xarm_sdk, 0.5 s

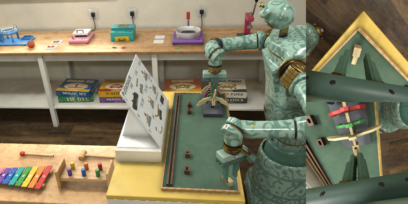R 429 64 138, -1 5 -100, -100 -2 1, 5. L 384 561 55, 0 0 -100, 85 52 0, 32. Base. Camera 516 1536 927, 13 -86 -49, -99 -12 -5
right.set_servo_cartesian([428.9, 64.4, 137.9, 179.6, 3.0, -88.9])
right.set_gripper_position(38)
left.set_servo_cartesian([383.8, 560.7, 55.2, 179.8, -0.1, 121.6])
left.set_gripper_position(247)
base.move(0.0, 0.0, 0.0)

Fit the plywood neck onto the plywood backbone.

right.set_servo_cartesian([429.4, 64.2, 126.7, 179.7, 3.0, -88.9])
right.set_gripper_position(0)
base.move(0.1, 0.0, 0.0)
